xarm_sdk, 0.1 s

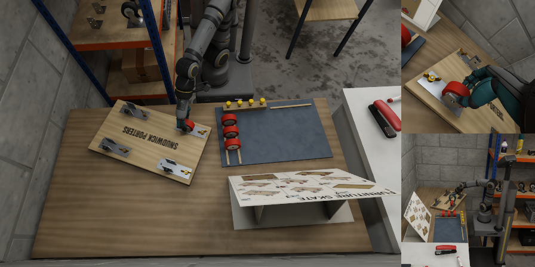R 396 -132 93, -1 0 -100, 93 -36 -1, 25, tips 13 19 104, 20 57 105, 6 57 105. Base. Camera 842 -33 890, -44 -4 -90, 1 100 -5
arm.set_servo_cartesian([395.5, -132.2, 92.5, -179.5, 0.1, 69.0])
arm.set_gripper_position(265)
arm.move_thumb(12.7, 19.3, 104.5)
arm.move_index(20.4, 57.0, 105.4)
arm.move_middle(5.7, 57.1, 105.3)
base.move(0.0, 0.0, 0.0)

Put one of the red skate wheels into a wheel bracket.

arm.set_servo_cartesian([399.2, -123.6, 116.5, -179.5, 0.1, 70.0])
arm.set_gripper_position(474)
arm.move_thumb(12.7, 9.2, 104.5)
arm.move_index(20.5, 68.2, 105.4)
arm.move_middle(5.7, 68.4, 105.3)
base.move(0.0, 0.1, 0.0)
